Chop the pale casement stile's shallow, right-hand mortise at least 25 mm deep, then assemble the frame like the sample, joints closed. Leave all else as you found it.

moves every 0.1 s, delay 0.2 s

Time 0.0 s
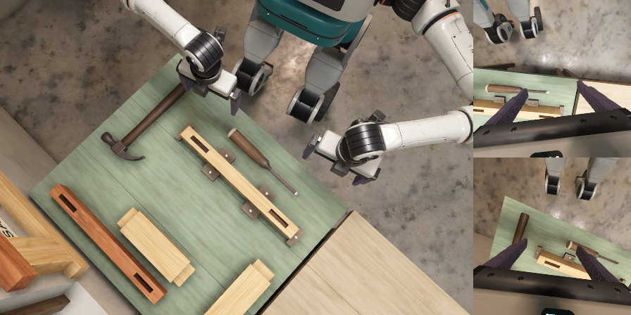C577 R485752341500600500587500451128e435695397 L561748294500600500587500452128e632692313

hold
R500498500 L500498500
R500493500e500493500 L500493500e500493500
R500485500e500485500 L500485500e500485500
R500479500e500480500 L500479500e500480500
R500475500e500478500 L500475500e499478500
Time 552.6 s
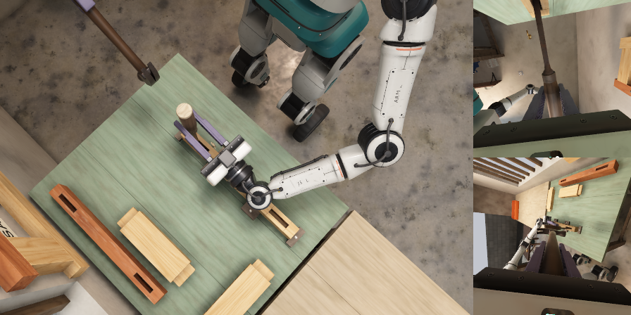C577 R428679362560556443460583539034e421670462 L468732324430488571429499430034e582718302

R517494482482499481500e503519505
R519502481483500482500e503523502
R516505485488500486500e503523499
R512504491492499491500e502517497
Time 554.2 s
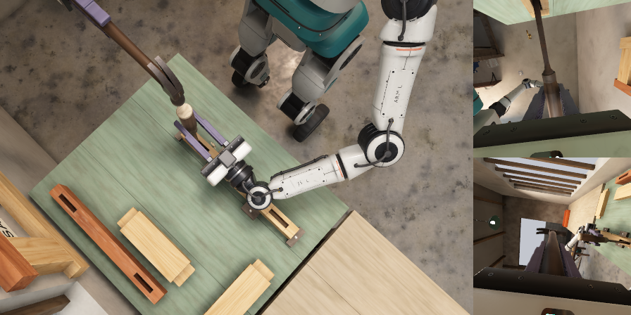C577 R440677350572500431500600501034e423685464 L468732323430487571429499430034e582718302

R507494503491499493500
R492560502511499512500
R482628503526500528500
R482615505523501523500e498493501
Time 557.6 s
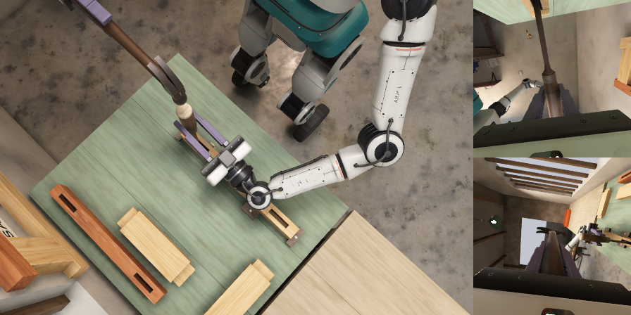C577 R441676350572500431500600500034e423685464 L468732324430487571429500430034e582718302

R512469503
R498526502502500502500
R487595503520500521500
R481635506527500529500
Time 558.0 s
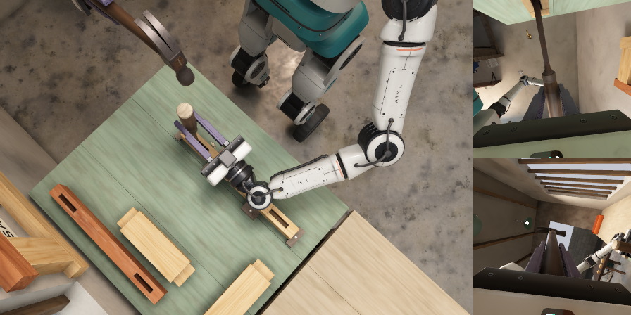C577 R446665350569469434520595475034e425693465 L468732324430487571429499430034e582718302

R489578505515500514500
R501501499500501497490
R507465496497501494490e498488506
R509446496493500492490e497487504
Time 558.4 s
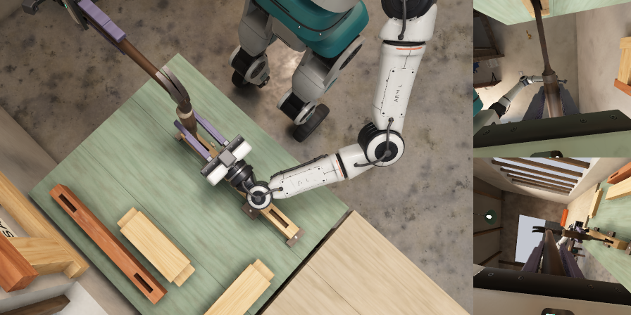C577 R441697352573497431498600495037e425693465 L468732324430488571429499430034e582718302

R511414497484500485490e499496500
R511407497481499480490e500505494 L501505500
R504450499489499488490e500505495
R497518501502500502490e501502502
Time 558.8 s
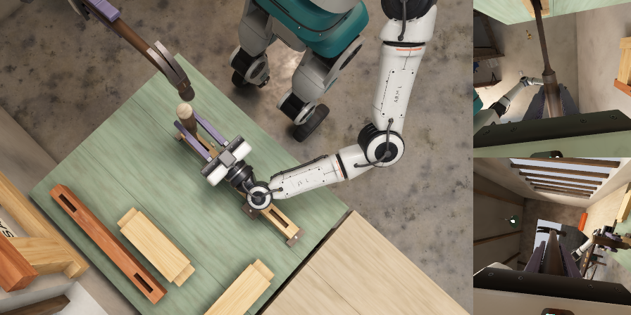C577 R446670351570475433515597479034e425690467 L468732324430487571429499430034e582718302

R486597502519501520490e501497506
R481637505528500529500e500498501
R489578505515500515500e500501499
R500498500501501498490e500500501
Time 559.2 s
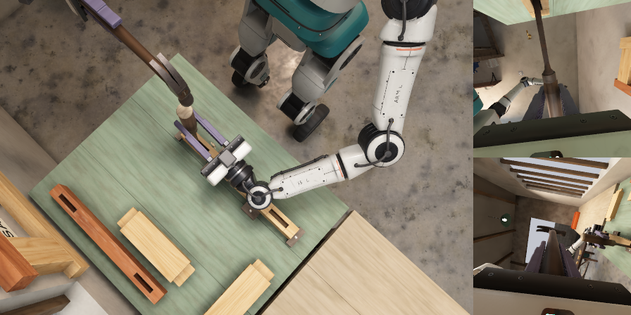C577 R443691351572498431498600496034e424690467 L468732324430487571429499430034e582718302

R501451494502501496490e496484502 L501506499
R498427492504500497490e493475497
R498440496501500498490e495482496 L501505500
R499478499499501498490e499496500
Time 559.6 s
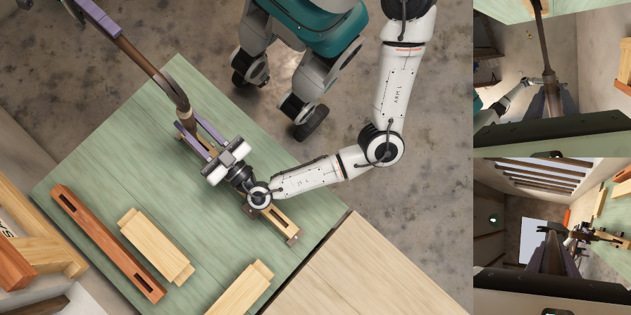C577 R441685351573498431501600497034e424689466 L468732323430487571429500430034e582718302

Re500502500
hold
R501496500497499497500
hold
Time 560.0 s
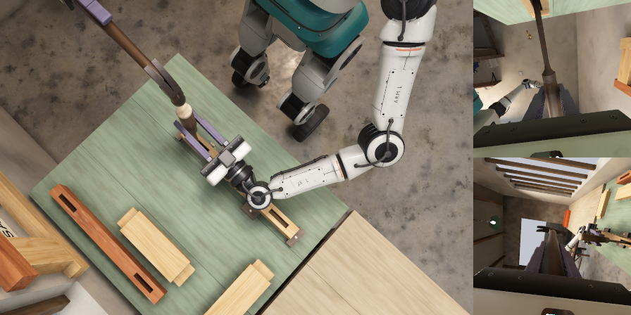C577 R441676350572500431500600500034e423684465 L468732324430488571429499430034e582718302

hold
R512465500481501485500
R521441501469501475500
R512470503
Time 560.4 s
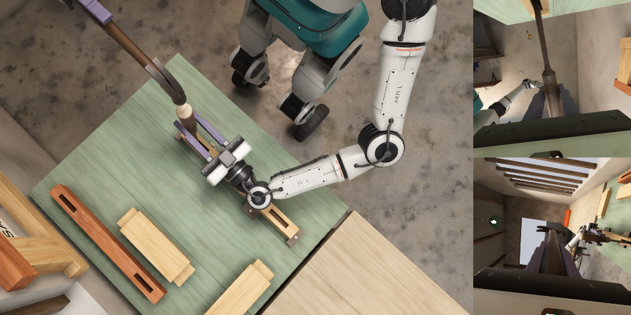C577 R442674350572497431502600497034e423684465 L468732324430488571429499430034e582718302

R500526502502499502500
R488596504520500521500
R482635508527501529500
R490578506514500514500
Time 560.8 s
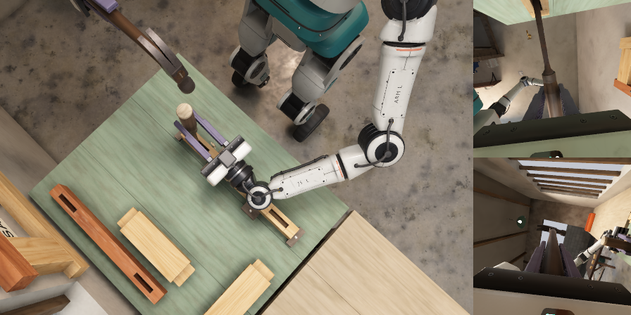C577 R445673351571480433511598483033e425691466 L468732324430488571429499430034e582718302

R500498499501500497490
R500449493503501496490
R498426491504501497490
R498440495501500498490
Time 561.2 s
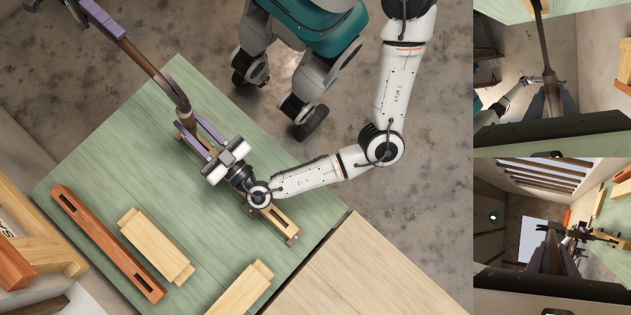C577 R442690352572498431500600497034e425691466 L468732324430488571429500430034e582718302

R499479499500500498490
L500506499
hold
hold
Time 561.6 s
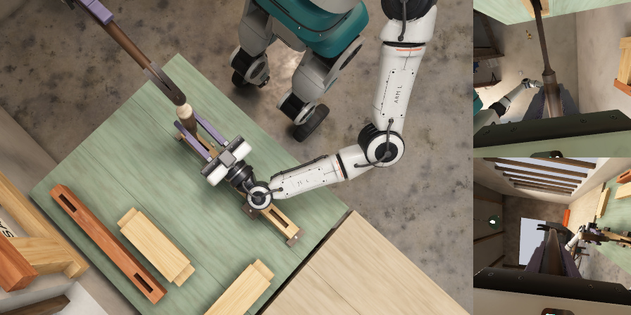C577 R441676350572501431500600501034e423685465 L468732323430487571429500430034e582718302

L501505500
hold
hold
R498499502500500501500
R495500504504500505500
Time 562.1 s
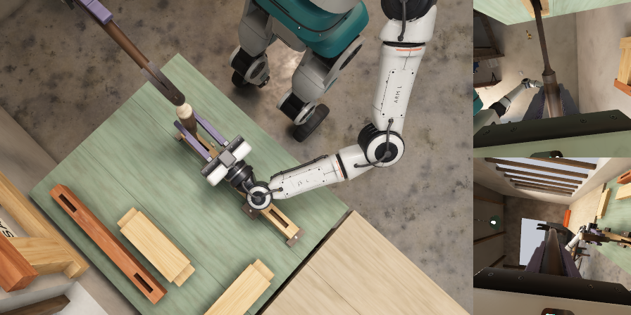C577 R441676350572500431500600500033e423685465 L468732324430487571429499430034e582718302

R490501507508500509500
R487502511511500513500
R484503513514500516500
R482503514515500516500 L501506500
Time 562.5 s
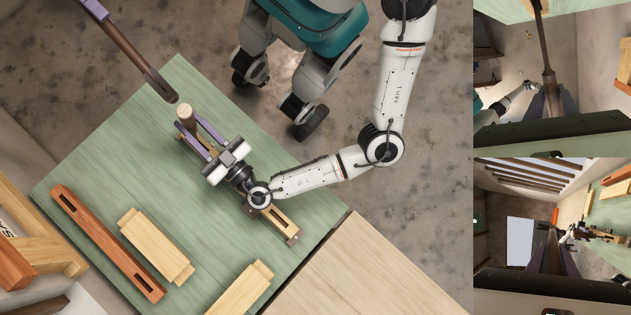C577 R437678354570525433481597517033e422678465 L468732323430487571429499430034e582718302

R483505512515500516500
R486509510515500516500e497476485
R493519502514498516500e497480482
R501530493514497517500e497488476
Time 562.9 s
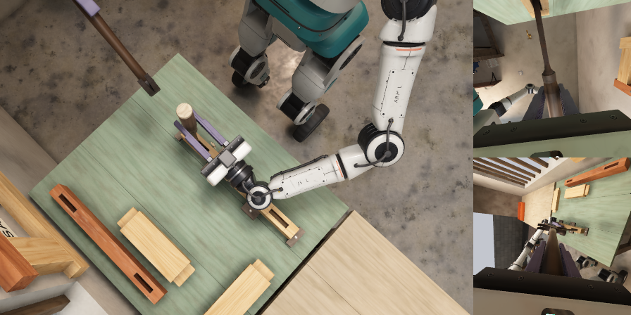C577 R430680359558559445457580541033e420670461 L468732324430487571429499430034e582718302

R508543484514496517500e497494468
R513550478514495516500e498496459 L501505499
R516553476514495515500e500499452
R516552475514495516500e504501447
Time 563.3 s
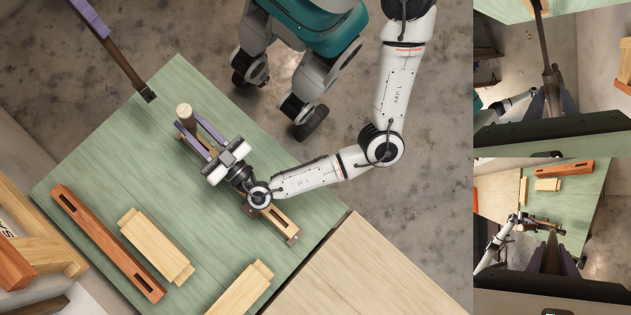C577 R431697356539586467435551556033e419663450 L468732324430487571429499430034e582718302

R515551477514495516500
R513548479512496515500 L501506500
R509543484509497511500
R506537490506498507500
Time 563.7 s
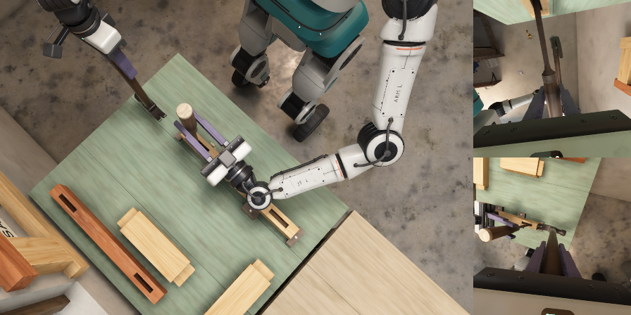C577 R438721345516598492421517559033e422663427 L468732323430487571429499430034e582718302

R502528495503499503500
R501519498
R500510500 L501505500
R500506501503500503521
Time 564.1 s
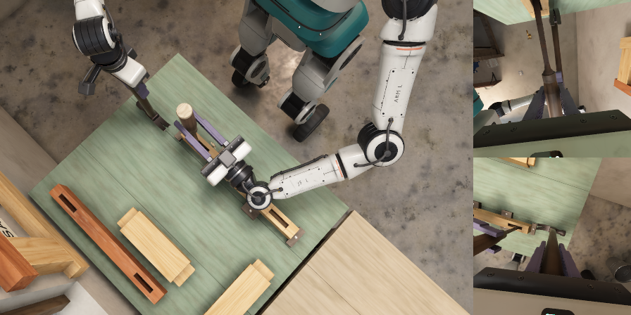C577 R440736341506600501418504558033e426668415 L468732324430487571429499430034e582718302

R500502500
R500501500501500501500 L501505499
hold
hold
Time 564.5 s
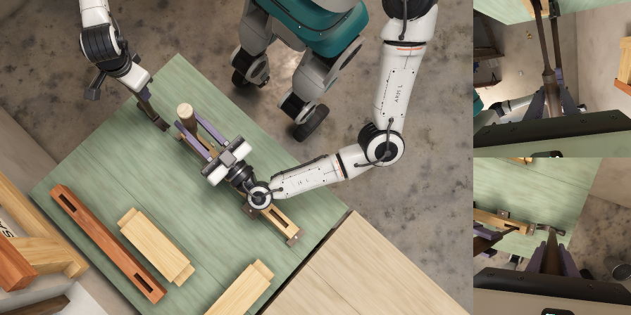C577 R440739341504600503418501558033e426669413 L468732323430487571429499430034e582718302

hold
R500500500 L500506499
hold
hold
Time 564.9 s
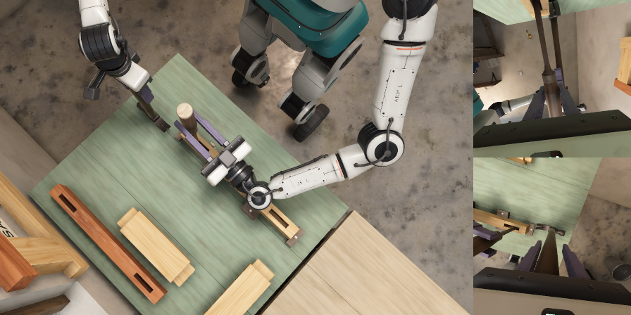C577 R440739341504600503418501558054e426669413 L468732323430487571429499430034e582718302

L501506500
hold
hold
hold
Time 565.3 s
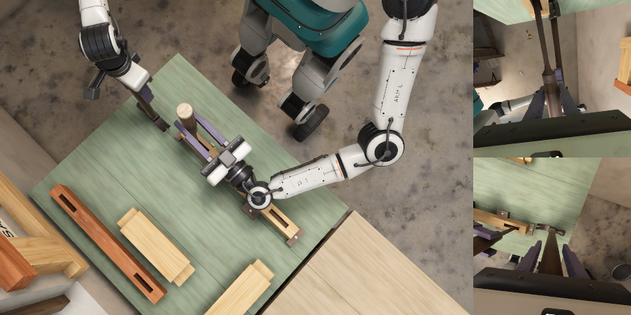C577 R440739341504600503418501558054e426669413 L468732324430487571429499430034e582718302

R500501500
R499502500
R499502500
hold
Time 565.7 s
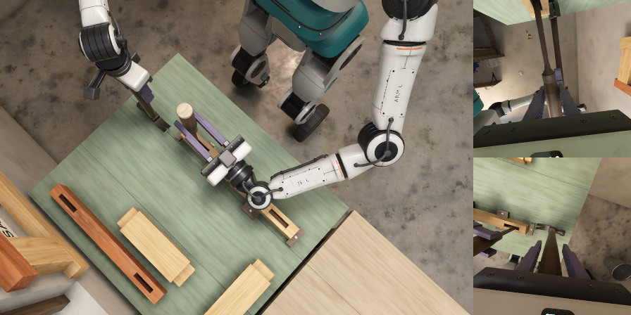C577 R440739341504600503418501558054e426669413 L468732324430487571429499430034e582718302

hold
R499501498500505500500
R498500495500509501500
R498500493499511502500
R498499494499511502500
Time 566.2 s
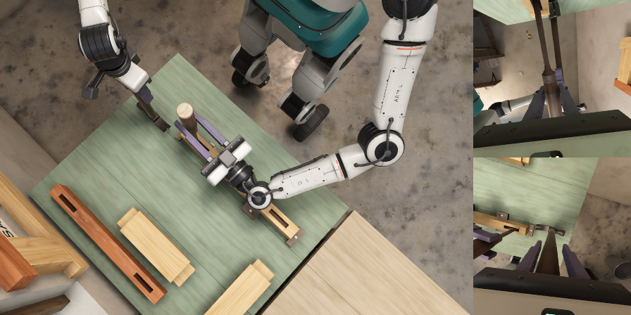C577 R440739341503600503421501562054e426669413 L468732324430487571429499430034e582718302

R499499497
R500500499500502500500
hold
R500500499500500500460
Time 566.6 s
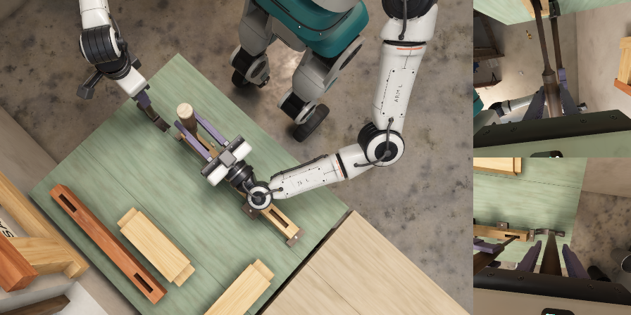C577 R439738339502600502429500571054e427669412 L468732324430487571429499430034e582718302

R500500499500500500460
R500500500500500500460
hold
R500500500500500500460
R499500499500500500490
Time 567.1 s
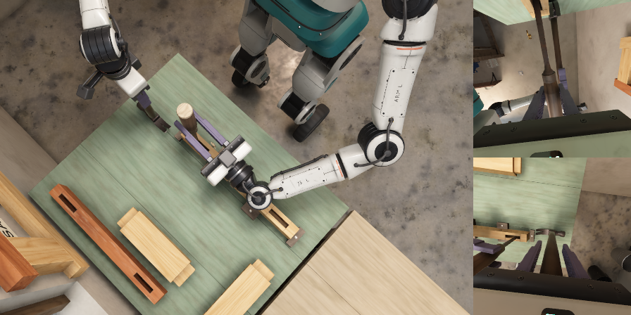C577 R439738339502600502430500571044e427669412 L468732324430487571429499430034e582718302

R499500499500500500490
R500500500500500500490
hold
hold
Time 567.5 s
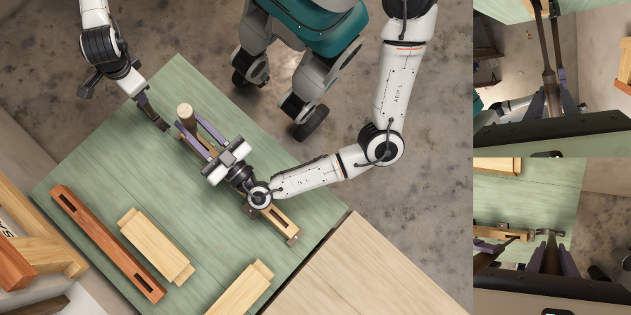C577 R439738339502600502429500571034e427669412 L468732324430487571429499430034e582718302

hold
hold
hold
R497495502
R494488505
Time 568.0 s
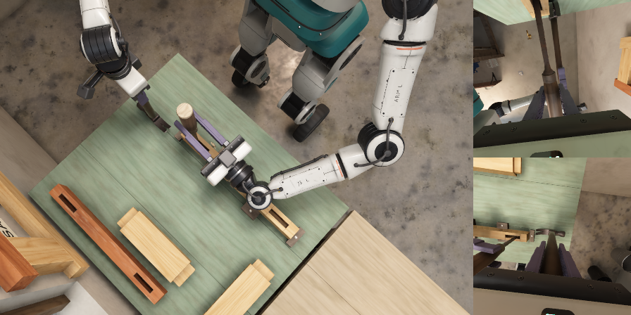C577 R439738339501600501429500571034e427669412 L468732324430487571429499430034e582718302

R490477508
R487466512499500499500
R487460515495499496500
R488458518491499492500
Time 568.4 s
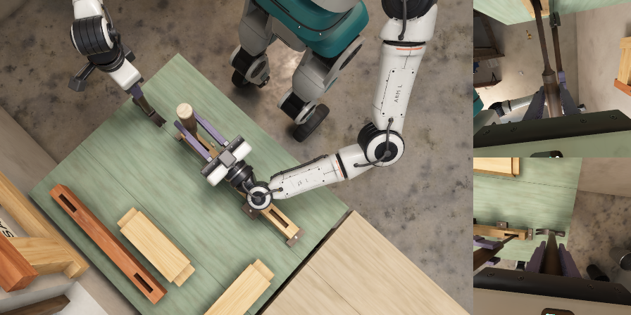C577 R436732342502600502430500571034e426667414 L468732323430487571429499430034e582718302

R489456521487500487500
R491453522485500484500
R492452523483500482500
R492451523482500482500
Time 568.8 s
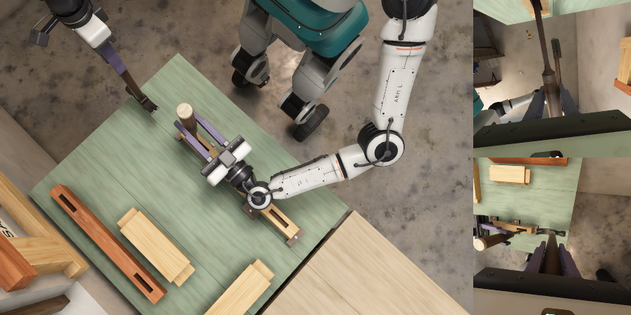C577 R430711352520596482432527568034e420663437 L468732324430487571429499430034e582718302

R492451522481500482500
R493453520481500482500
R498458513482499481500
R502464503482499481500
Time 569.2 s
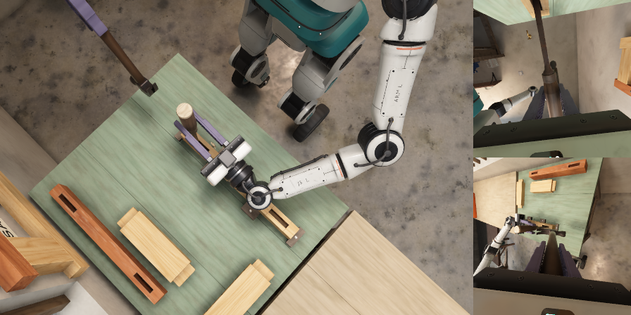C577 R427693361542581460442558557034e419665452 L468732324430488571429499430034e582718302

R507471494481500481500e502511516
R511475488481501481500e503513514
R514480485481500480500e502517508
R515485483481500480500 L501505499
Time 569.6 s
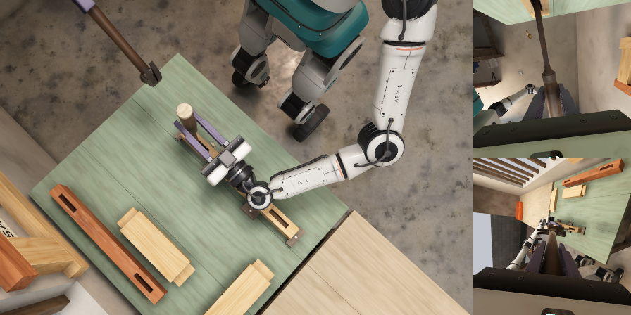C577 R429678361561552441462585536034e421669462 L468732323430487571429499430034e582718302

R517494482482500481500
R520502483484499482500
R517505486487499486500
R512504490491500490500
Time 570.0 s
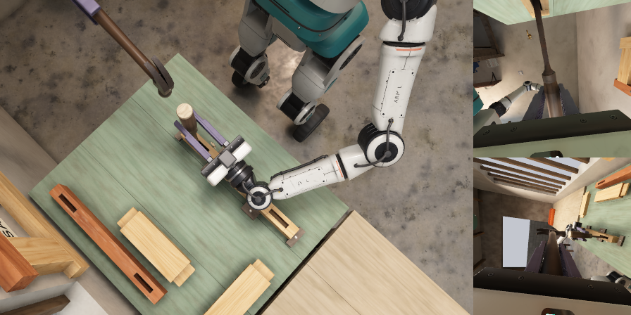C577 R436675354571517431488599511034e422678465 L468732323430487571429499430034e582718302

R506501495495500494500
hold
R500498500497499497500
R501497500496500496500
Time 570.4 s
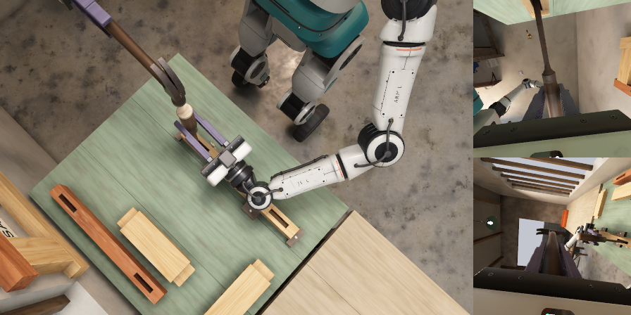C577 R440677350572503430498600502034e423684465 L468732323430487571429499430034e582718302

L500506500
R500498500497500497500
hold
hold
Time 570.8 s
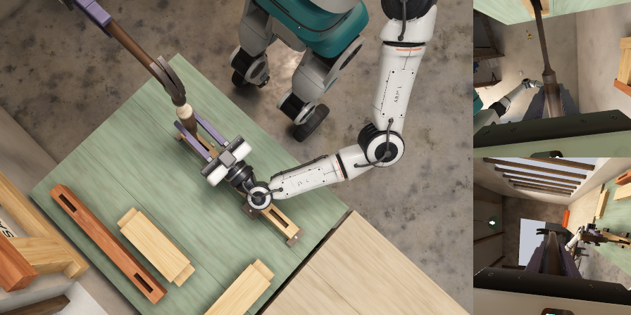C577 R440677350572501430499600501034e423685465 L468732323430487571429499430034e582718302

R500497499497500497500
L501505500
R508480500489500490500
R520448500474500478500
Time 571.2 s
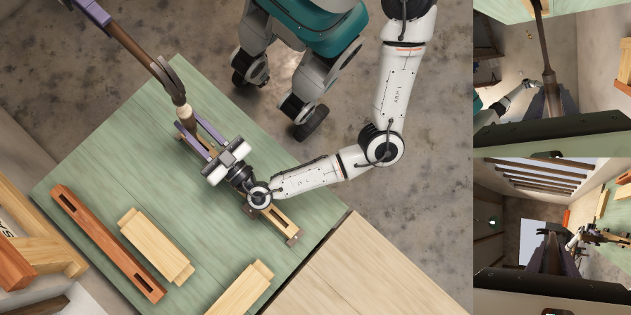C577 R440677350572500431500600500034e423685465 L468732323430488571429500430034e582718302

R518451502474500479500
R505493503491499493500
R492560502511500512500
R482627504526500527500e498488505 L500506500
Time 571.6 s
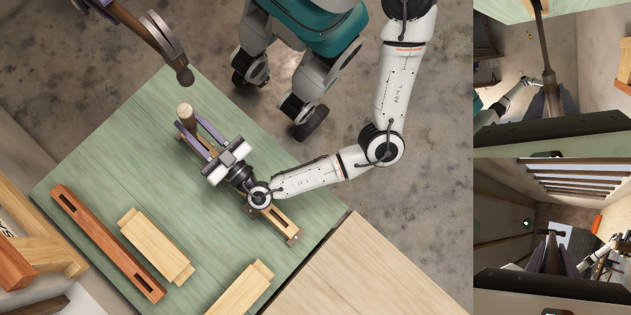C577 R446664350569469434520595476034e425693465 L468732323430487571429499430034e582718302

R483615505523500523500e498492501
R496527503504500503500e500501500
R506484499501500497490e501497506 L501506498
R509458496497500496490e499492505
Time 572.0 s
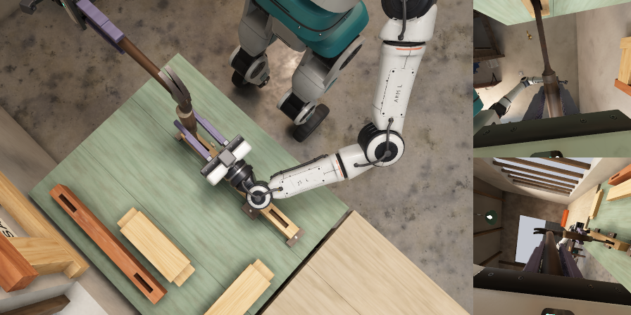C577 R440698352572498431498600495039e424691465 L468732324430488571429499430035e582718302

R511429496489500489490e499495501
R512404497481500481490e500502497
R509425499484499483490e500505495
R501483500495499495500e500503497
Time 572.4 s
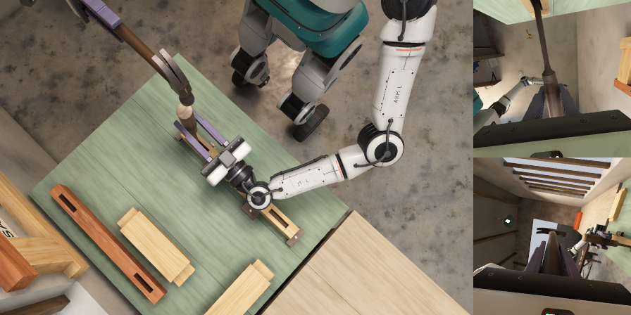C577 R445675350570480432512598483034e425690466 L468732324430487571429500430034e582718302

R491558500511500512500e500498502
R481628503526501527500e500497503
R483616505523501523500e500499501
R495528503503500503500e501504500
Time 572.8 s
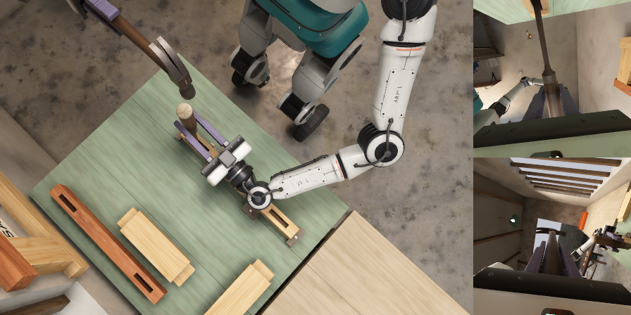C577 R444682351572490432505599490034e424690466 L468732324430487571429500430034e582718302

R502476498503500499490e498491502
R500435493505500499490e494477500
R499429494503500498490e493476496
R500461498500500498490e497488498
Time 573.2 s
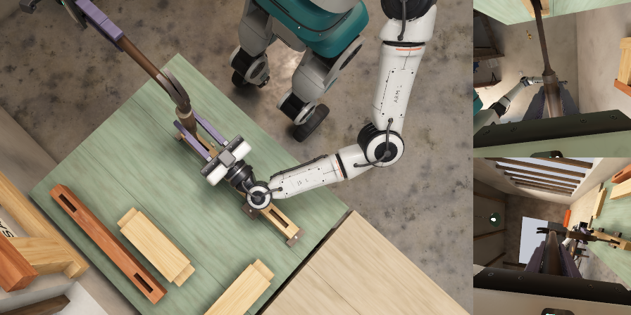C577 R441690351572497431501600497034e424691465 L468732324430487571429500430034e582718302

R499490499499500498490e499498498
Re500502499
Re500504498 L501505499
hold
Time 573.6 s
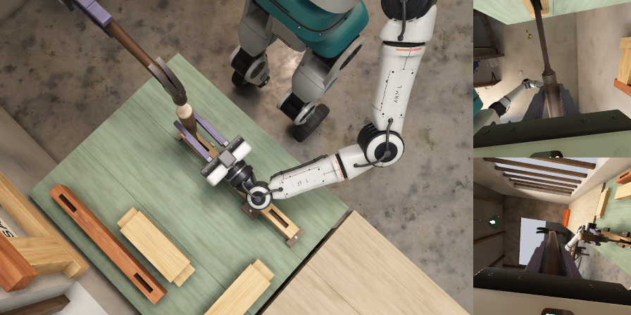C577 R440676350572501431500600501034e423684465 L468732324430487571429500430034e582718302

hold
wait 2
R500496499
hold
hold
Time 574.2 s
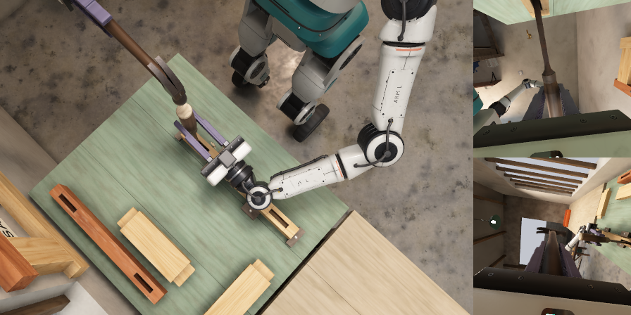C577 R441676350572500431500600500034e422684464 L468732323430487571429500430034e582718302

R501497500
hold
hold
R513466501482500485500
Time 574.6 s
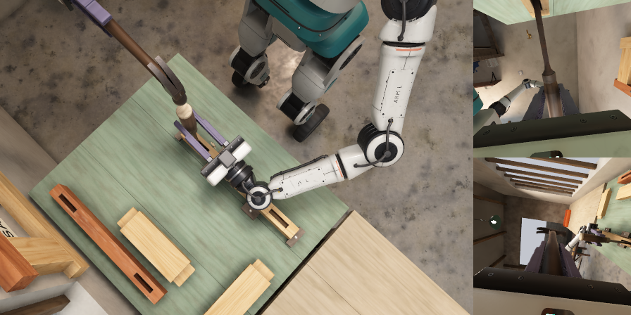C577 R441675350572500431500600500034e422684464 L468732323430487571429500430034e582718302

R522443502470501474500
R512470503480501483500
R498525502501500502500
R487595503520500521500
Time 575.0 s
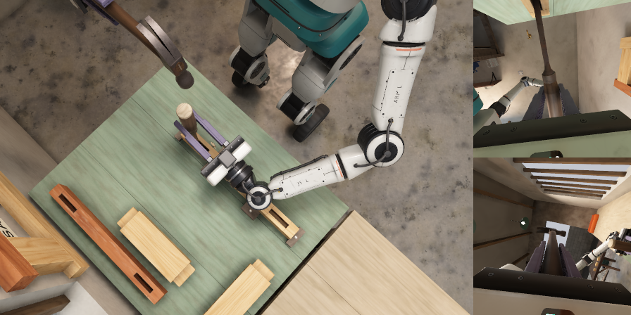C577 R447662350568466435522594474034e424690465 L468732324430487571429499430034e582718302

R481635506528500529500
R489577505515500514500
R501500500500501497490
R507466496497501494490 L501505499
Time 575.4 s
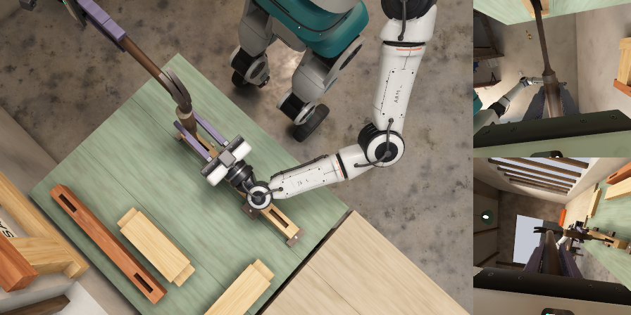C577 R441698352573500431497600496040e425692466 L468732324430488570429499430034e582718302

R509446496493500492490
R511414496484500485490
R511407497480500480490
R505450500488500487500
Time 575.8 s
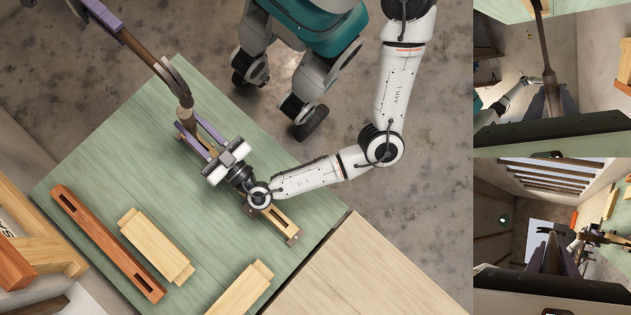C577 R445675351571481432511598484034e425692466 L468732323430487571429500430034e582718302

R497518501503499502500
R486597502520500520500e498488505
R479636505527501529500e498490503
R488578505514500514500e500500500
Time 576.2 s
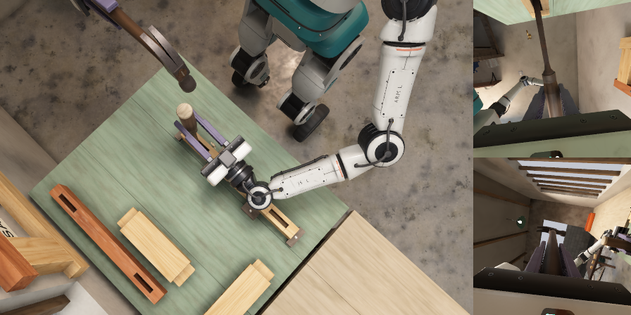C577 R445673351571480433512598483034e425692466 L468732323430487571429500430034e582718302

R500499500501500498490e501501502
R501451494503501497490e496485501
R498427492504501497490e493476497
R498441495500501497490e495483496
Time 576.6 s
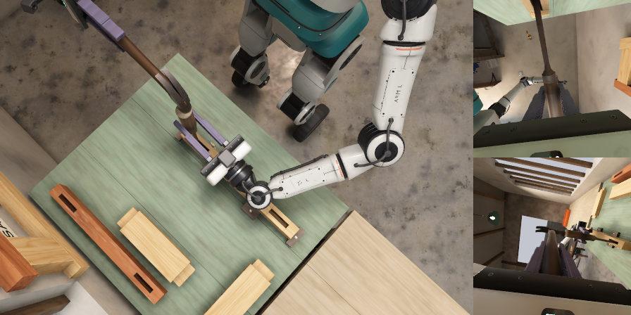C577 R441690351573499431500600498034e424689466 L468732324430488571429500430034e582718302

R499478498499501498490e498494498
R500496500499500498500e500500500
Re500503498
hold
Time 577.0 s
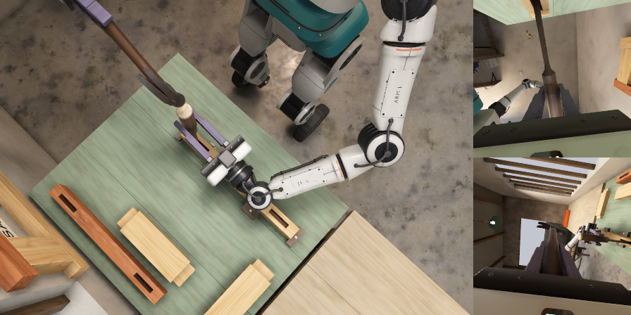C577 R441676350572501430500600501033e423684465 L468732323430487571429500430034e582718302

hold
hold
R497498502500500501500
R494500504503500505500
